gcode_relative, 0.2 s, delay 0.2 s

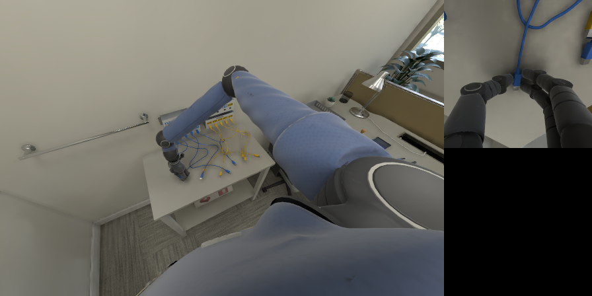R 679 -8 22, 0 1 -100, -78 -62 0, 14, tips 0 -20 176, 15 17 178, -15 15 178. Base. Head -27 51. Camera 125 -38 922, 56 -28 -78, -45 -89 0

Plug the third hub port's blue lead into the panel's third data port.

G91 G1 X0.0 Y0.1 Z3.3 A0.0 B0.0 C0.0 S0.0
M100 (thumb) 0.0 7.8 -3.2
M100 (index) 0.0 -6.1 -2.2
M100 (middle) 0.0 -6.2 -2.3
